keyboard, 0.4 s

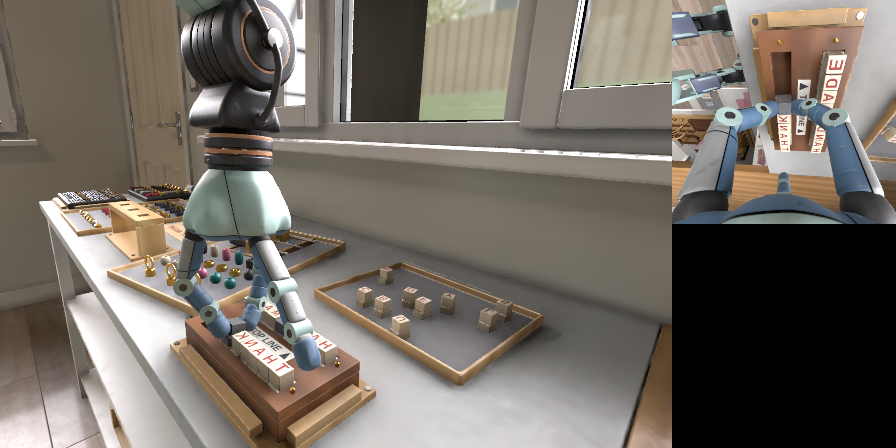R -92 182 311, -3 100 -9, 98 4 19, 80, tips 0 -15 146, 14 8 148, -97 56 127. Base. Camera 1003, 1 25 97, 100 -2 0

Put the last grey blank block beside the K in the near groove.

> a1 f6 s2 i3 l3 x15
